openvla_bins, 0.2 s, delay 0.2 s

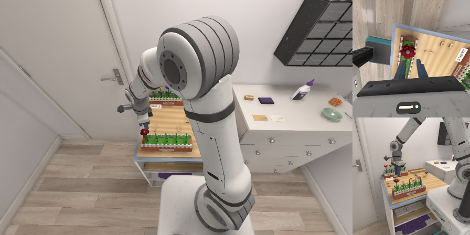R -162 38 698, -1 60 80, -27 -77 57, 28. Base. Head 2 51. Camera 793, 0 -63 -78

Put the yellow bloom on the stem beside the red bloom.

161 120 144 128 135 137 139 128 128 128 128 128
